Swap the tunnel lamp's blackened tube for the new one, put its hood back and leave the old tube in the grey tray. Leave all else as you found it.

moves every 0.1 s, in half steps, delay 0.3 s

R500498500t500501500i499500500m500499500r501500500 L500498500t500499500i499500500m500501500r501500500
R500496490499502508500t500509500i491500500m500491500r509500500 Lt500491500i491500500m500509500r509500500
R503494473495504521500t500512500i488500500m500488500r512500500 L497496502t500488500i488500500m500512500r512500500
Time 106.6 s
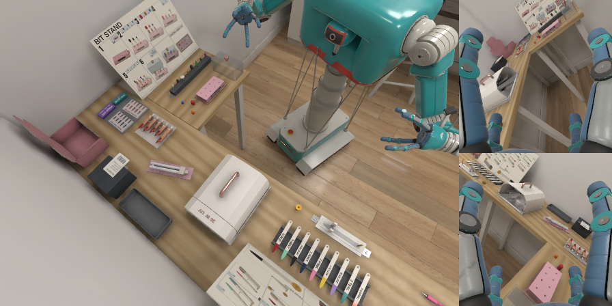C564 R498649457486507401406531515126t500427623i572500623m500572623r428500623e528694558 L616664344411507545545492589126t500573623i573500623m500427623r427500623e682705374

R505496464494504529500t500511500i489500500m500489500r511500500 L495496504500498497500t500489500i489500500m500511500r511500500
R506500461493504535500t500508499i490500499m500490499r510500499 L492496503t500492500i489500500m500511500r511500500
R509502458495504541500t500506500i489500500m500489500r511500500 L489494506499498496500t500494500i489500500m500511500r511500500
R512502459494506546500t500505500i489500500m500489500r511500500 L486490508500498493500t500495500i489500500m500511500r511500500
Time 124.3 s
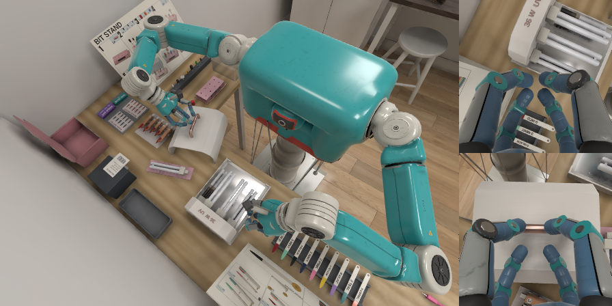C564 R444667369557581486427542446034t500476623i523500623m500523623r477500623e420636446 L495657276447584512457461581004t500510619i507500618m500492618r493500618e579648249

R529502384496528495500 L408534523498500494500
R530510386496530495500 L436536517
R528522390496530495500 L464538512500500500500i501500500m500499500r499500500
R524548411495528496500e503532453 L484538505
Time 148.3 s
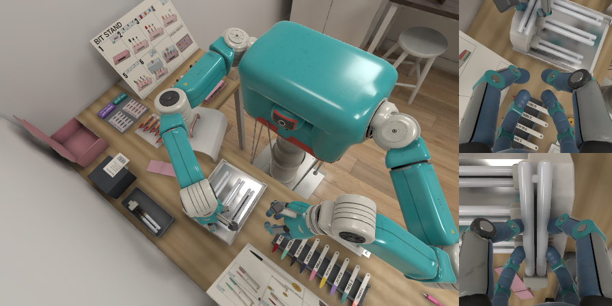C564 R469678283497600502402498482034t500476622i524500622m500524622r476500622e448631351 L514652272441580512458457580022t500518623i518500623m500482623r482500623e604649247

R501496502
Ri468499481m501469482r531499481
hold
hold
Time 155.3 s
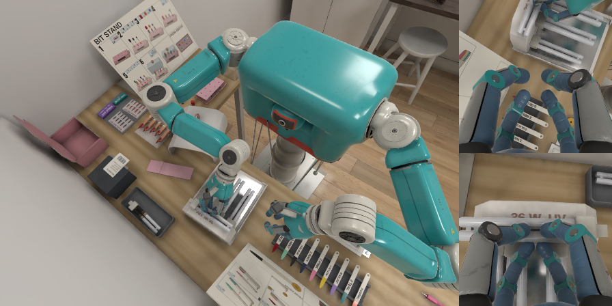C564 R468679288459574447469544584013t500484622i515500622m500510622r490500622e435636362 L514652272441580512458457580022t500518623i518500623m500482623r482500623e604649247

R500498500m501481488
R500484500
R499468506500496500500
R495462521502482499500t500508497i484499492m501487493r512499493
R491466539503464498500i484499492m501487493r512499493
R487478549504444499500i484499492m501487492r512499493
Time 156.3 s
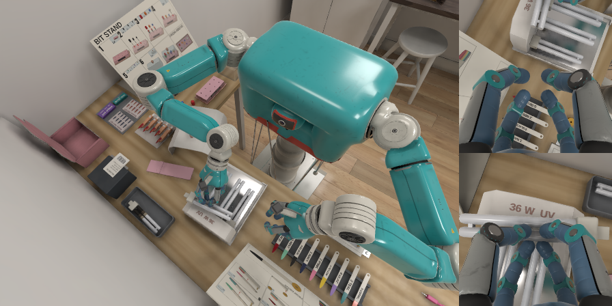C564 R466671296478576439444541572012t500485622i515500623m500510622r490500622e423631380 L514652272441580512458457580022t500518623i518500623m500482623r482500623e604649247

R486496548507424500500i478500487m500480487 L472506506499500498500
R486496548506424498500 L443512510499498496500
R486498548506424498500 L418518513498498494500
R486504548506426498500 L401524518498498491500
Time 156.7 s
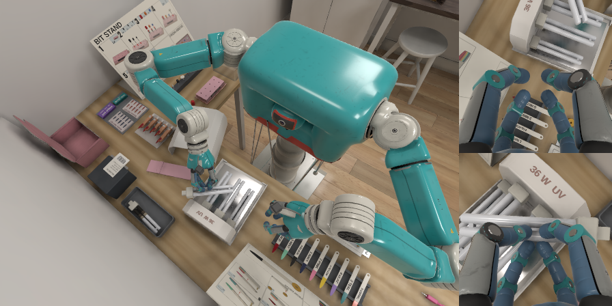C564 R464672308518580442412539527011t500486621i515500622m500510622r490500622e416630400 L511653272441580512458457580022t500518623i518500623m500482623r482500623e600649247

R490514544506430498500 L393526520497496490500
R496538528504456499500 L390526519497496490500
R502562509503482500500 L391528518497498490500
R505568496t500509495i482500489m500483489r516500489 L399530518496498491500
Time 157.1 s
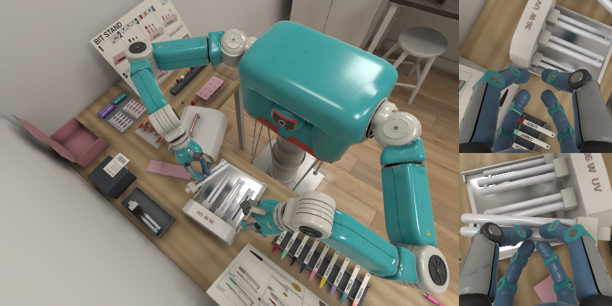C564 R461673319545581463411540479011t500486621i515500622m500510622r490500622e414634407 L490658275447584510454461580022t500518623i518500623m500482623r482500623e579648249

R504562492t500506497i485500492m500486492r513500492e501526492 L412532515497498492500
R504552489 L439536512
R504542489 L468540507500498500500
R504536492 L487536502
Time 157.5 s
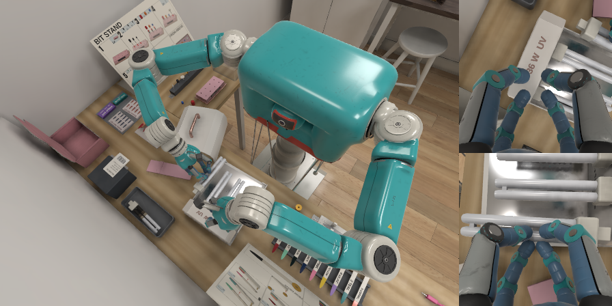C564 R462686319548582468413540473011t500486621i515500622m500510622r490500622e415641405 L471665278453588508450466580022t500518623i518500623m500482623r482500623e558646257

R504530495 L495528504
R500516497 L500516503
hold
hold
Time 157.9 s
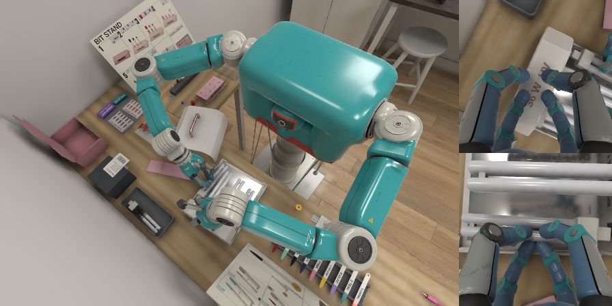C564 R462696317548582468413540473011t500486621i515500622m500510622r490500622e415645403 L464673279454588507449467579022t500518623i518500623m500482623r482500623e555650259

hold
L501500502
L501504502
L501510502
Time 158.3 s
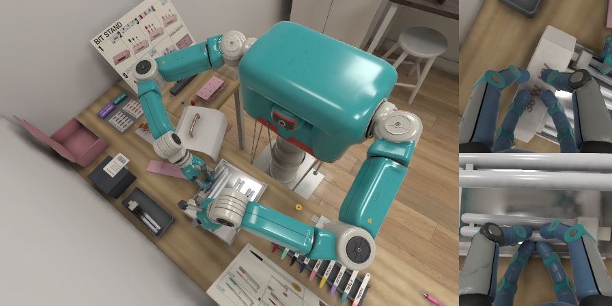C564 R462697317547582468412540473011t500486621i515500622m500510622r490500622e415646403 L464675280454588507449467579022t500518623i518500623m500482623r482500623e555650259

L501510502
L501510502
L501514502m500499500
L501518502
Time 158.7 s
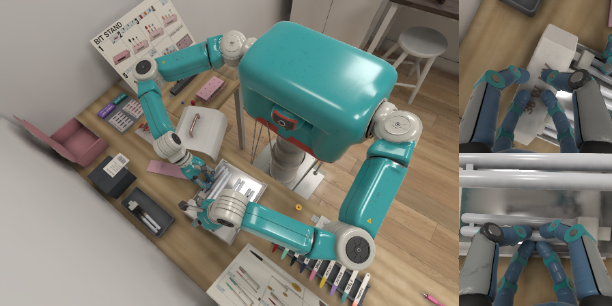C564 R462697317547582468412540473011t500486621i515500622m500510622r490500622e415646403 L464677279454588507449467579021t500518623i518500623m500483623r483500623e555652259

L500522500r497500502
L500524500m500495503r495500503
L500526500m500493504r492500504
L500526500m500491505r490500505
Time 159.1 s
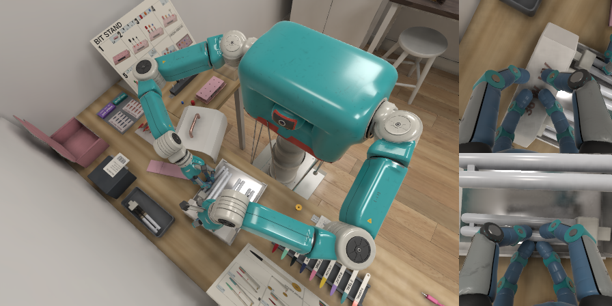C564 R462697317547582468412540473011t500486621i515500622m500510622r490500622e415646403 L464678280453588507449466579017t500518623i518500623m500487620r488500620e556652259

L500526500m500489506r488500506
Lm500488506r487500506
Lm500487507r485500507
Lm500485507r484500507
R499498498502498499500t500511494i478500487m500480487r520500487 L500528500m500484507r483500507
R499496496507496500500t500512493i477500486m500479485r521500485 L500532500m500482507r481500507
R498494494511496502500m500478485 Lm500481508r480500508
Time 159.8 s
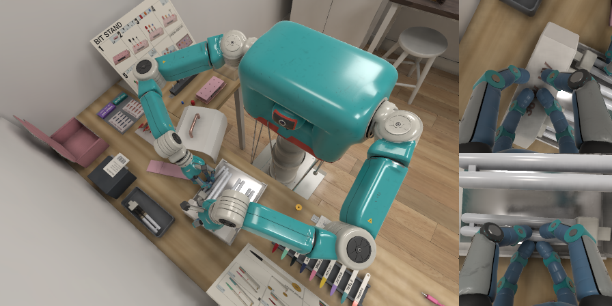C564 R462697317547582468412540473011t500486621i515500622m500510622r490500622e415646403 L464678280452588507449466579016t500518623i518500623m500488620r489500620e556653259

R498494494514494502500 L500534500m500480508r478500508
R499494496511496502500 Lm500478508r477500508
R498496497506498501500 Lm500477508r475500508
Lm500475508r474500508
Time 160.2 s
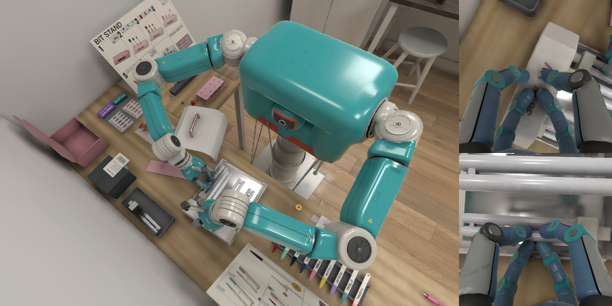C564 R462696317548584476413541473011t500486621i515500622m500510622r490500622e416645398 L464678280452588507450466579016t500518623i518500623m500488620r489500620e556653259

Lm500474508r472500508
Lm500473509r471500509
Lm500471509r469500509
Lm500470509r468500509
R498500497 Lm500468508r466500508
Lm500467508r465500508
Lm500466508r463500508
R497500500 Lm500465508r462500508
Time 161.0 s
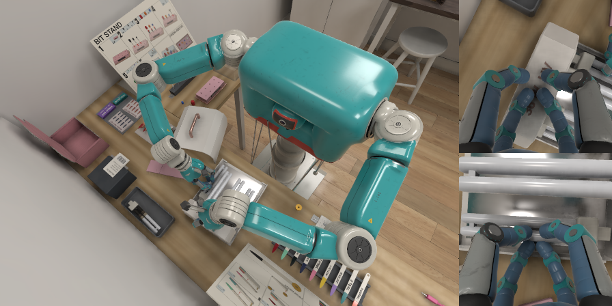C564 R462696316548585478413542473011t500486621i515500622m500510622r490500622e417644397 L464678280452587507450466579016t500518623i518500623m500488621r489500621e556653259

Lm500464508r461500507
R498500497 Lm500464507r460500507
R496500495 Lm500463507r460500507
R494498492 Lr460500506
R493498490 Lm500463506r460500506
R492498489
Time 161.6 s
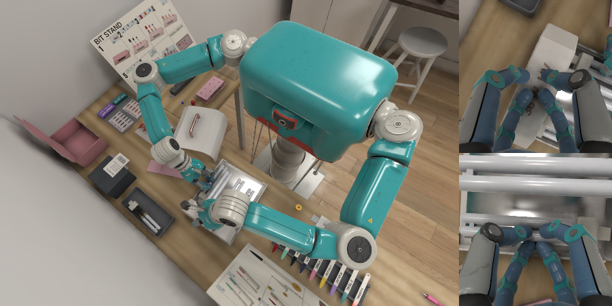C564 R462696316548585478413542473011t500486621i515500622m500510622r490500622e417645396 L464677280452587507450466580019t500518623i518500623m500485622r486500622e556653259

R493500490 L502538499r460500506
R493500490 Lm500464506r461500505
R493498490 Lr460500505
R493498490
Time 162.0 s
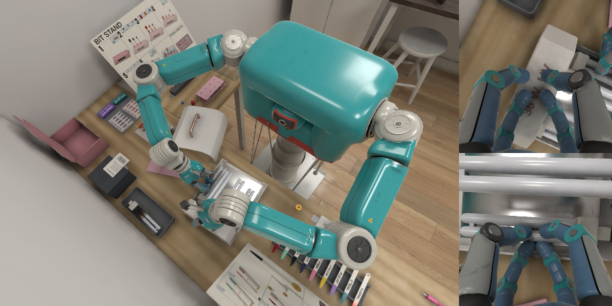C564 R461696314548585478413542473011t500486621i515500622m500510622r490500622e417645395 L463677280452587507450466580020t500518623i518500623m500484622r484500622e556652259

R493500490 L502538499
R492500489
R493498490 L503538498
R493498490
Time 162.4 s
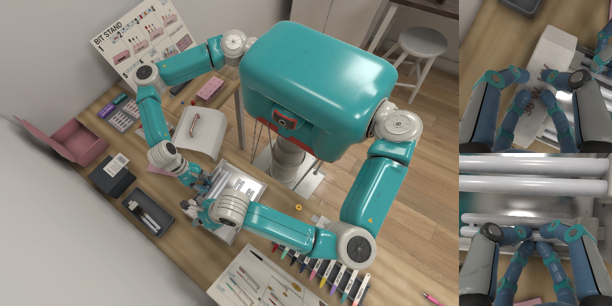C564 R459696312548585478413542473011t500486621i515500622m500510622r490500622e417645394 L463677280452587507450466580021t500518623i518500623m500483623r483500622e556652259

R492498489t500514492i475500484m500477483r523500483
R491498487t500516490i472500481m500474480r526500480 Lr462500505
R489498486t500518489i470500478m500471477r528500477 Lm500465505
R488498484t500519488i468500477m500470476r530500476 Lr463500505
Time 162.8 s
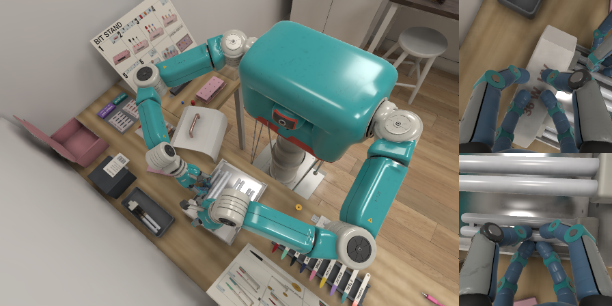C564 R459696312548585479414542473011t500486621i515500622m500510622r490500622e418645393 L463677280452587507450466580022t500518623i518500623m500483623r482500622e556652259

R487498479
R486498478 Lr464500505
R498500497500500500500
R499500498498502501500 Lr465500505
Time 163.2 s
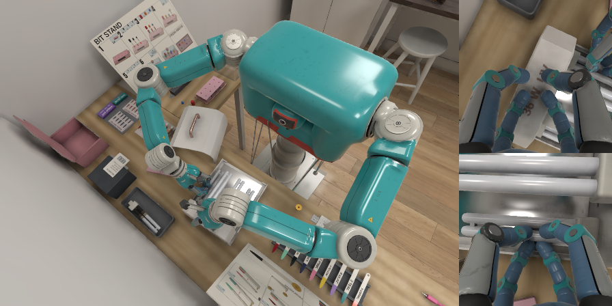C564 R459696311548585480414543473011t500486621i515500622m500510622r490500622e418646392 L463677280451587507450466580022t500518623i518500623m500482623r482500623e556652259

R498500497
Lr466500505
hold
hold
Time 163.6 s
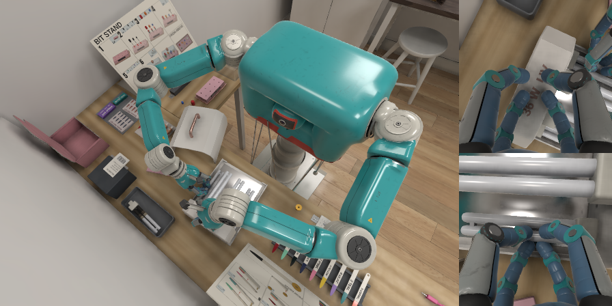C564 R459696311548585480414543473011t500486621i514500622m500510623r489500623e418646392 L463677280451587507450466580023t500518623i518500623m500482623r481500623e556652259

R498500497498502501500 Lr467500505
R499498498497502502500 Lm500467505
R498498501
L502538496r468500506
R501498502
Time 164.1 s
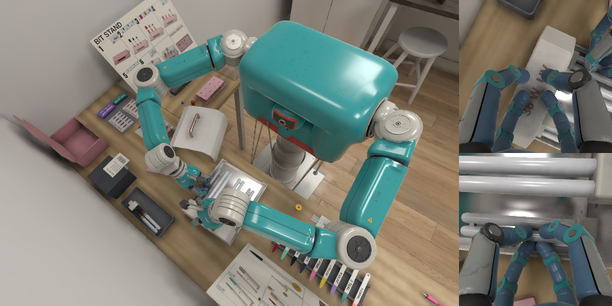C564 R459696311548585479413542473011t500486621i514500623m500510623r489500623e418645393 L463677280452587507450466580023t500518623i518500623m500482623r481500623e556652259

R501498504
R502498506 Lr469500506
R499500498 Lm500468505
L503538498r470500505
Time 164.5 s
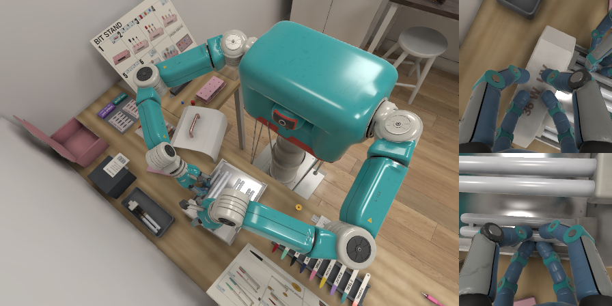C564 R459696311547585478413541473011t500486621i514500623m500510623r489500623e418645393 L463677280452587507450466579023t500518623i518500623m500481623r481500623e556652259

Lr470500505
hold
Lm500469505
hold
Rt500517489i470500478m500471476r529500477 L503534498m500470505r471500505
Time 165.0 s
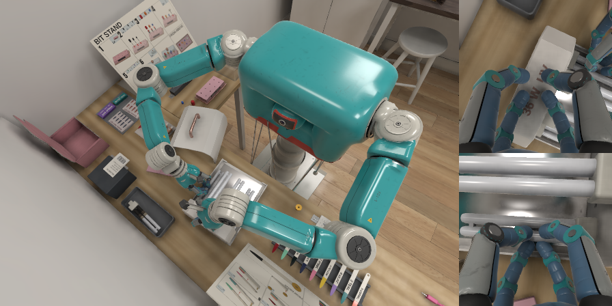C564 R459696311547585478413541473011t500486621i514500623m500510623r489500623e418645393 L463676280452587507450466580023t500518623i518500623m500481624r481500623e556652259

Rt500510494i480500487m500482486r518500487 L505522496
Rt500497500i499500497m500502497r498500497 L506504495
Rt500489502i510500500m500514500r487500500 L511476494m500472504r473500505
R496494501t500488503i511500501m500515501r485500501 L516450495m500479502r480500503
R489482506t500489503i512500502m500516502r486500502 L531432492500500503500m500496500r501500500
R486466511t500496501m500507501r493500501 L553432488m500520497r521500496
R481452514t500499500i502500500m500502500r498500500 L581450482502502506500m500526495r525500495
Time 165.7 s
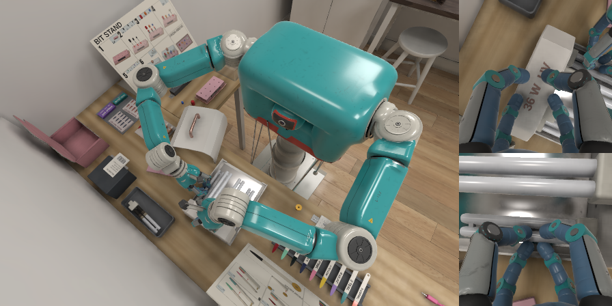C564 R459696311547585478413541473022t500481622i518500621m500516621r484500621e418645393 L465673279454588507449467579046t500518623i518500623m500458629r459500629e556648258

R475438521500498500500t500501500i499500500m500499500 L599466476502502509500m500522495r519500495
R478424534499494498500 L607474473503502510500
R480418550497490500500 L608474475503504510500m500505498e608516475
R477424574496486498500 L609476476503504510500
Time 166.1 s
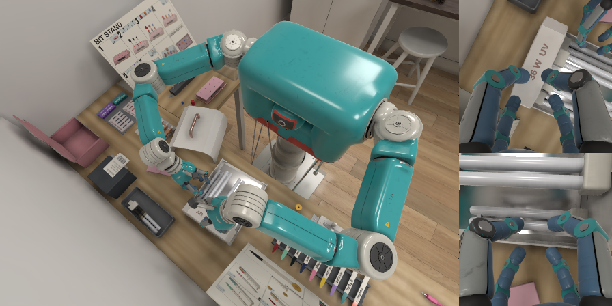C564 R454688313547585478413541473039t500474623i526500623m500526623r475500623e416640397 L478660276450586508451465579030t500518623i518500623m500474626r476500626e570645251

R476434595495484496500 L604478476502502509500
R475454611495482496500 L595478477502502506500m500501500
R473470619495480496500 L581480482502502506500
R472476620496480495500 L558488487
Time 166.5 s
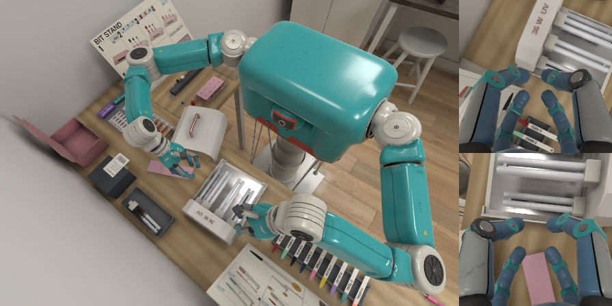C564 R449672326550584480416541465037t500475623i525500623m500525623r475500623e414633412 L502655270443582510456459580023t500518623i518500623m500481623r482500623e595648247

R472476617496482495500e524464607 L534492492
R473478612495484496500
R476480599498488497500
R483486572499492498500
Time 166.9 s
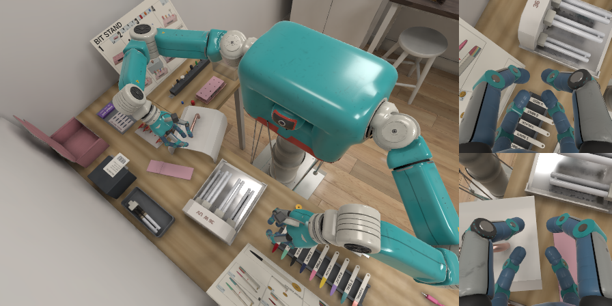C564 R444665352554582484423541452037t500475623i525500623m500525623r475500623e417627436 L517652267440579511458457580022t500518623i518500623m500482623r482500623e610647248

R491492542499494498500
R497494517
hold
R500498500
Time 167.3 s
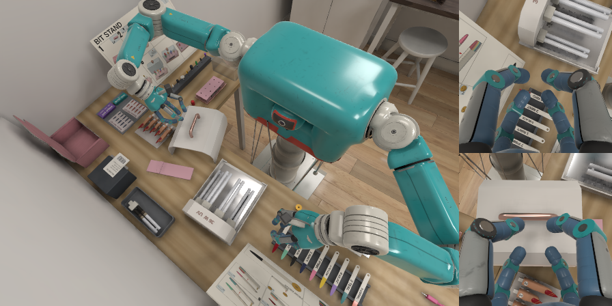C564 R439662371557581486427541445037t500475623i525500623m500525623r475500623e423621450 L518652267441580511458457580022t500518623i518500623m500482623r482500623e610647248

hold
hold
hold
R501498502
R502498503
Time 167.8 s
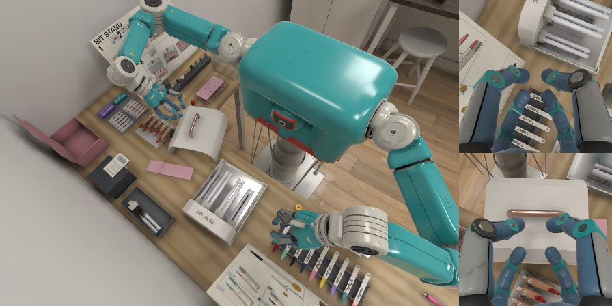C564 R439661372557581486428541444037t500475623i525500623m500525623r475500623e423621450 L518652266441580511458457580022t500518623i518500623m500482623r482500623e610647248

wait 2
R507508500
R515518497500502500500
R525534494500504500500
R534544492500504500500
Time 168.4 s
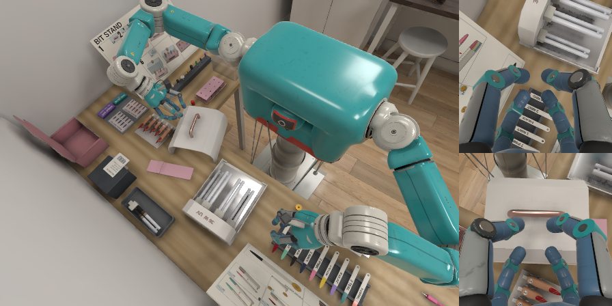C564 R439661372557581486428541444037t500475623i525500623m500525623r475500623e423621450 L518652266441580511458457580022t500518623i518500623m500482623r482500623e610647248

R532542493
R526534495500502500500
R522526496
R518518497
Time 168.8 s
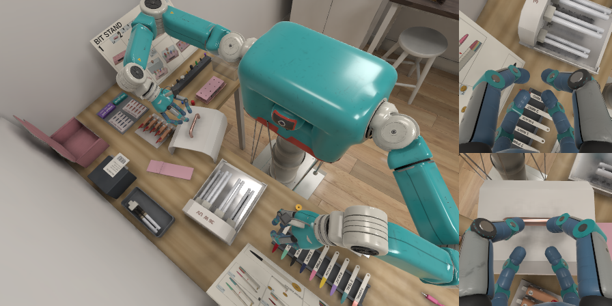C564 R445670370557581485427541446037t500475623i525500623m500525623r475500623e423623450 L518652266441580511458457580022t500518623i518500623m500482623r482500623e610647248

R509508498
hold
hold
Rt500505500i496500500m500496500r503500500
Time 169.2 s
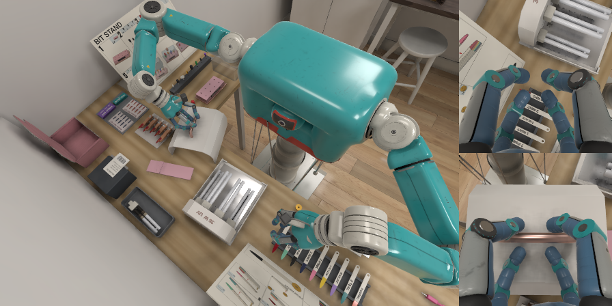C564 R449675369557581485427542446037t500475623i525500623m500525623r475500623e422625449 L518652266441580511458457580022t500518623i518500623m500482623r482500623e610647248

Rt500506500i495500500r504500500
Ri495500500m500496500
Rt500506500i495500500m500495500r504500500
Rt500506500i495500500r504500500
Rt500506500i495500500m500495500r504500500
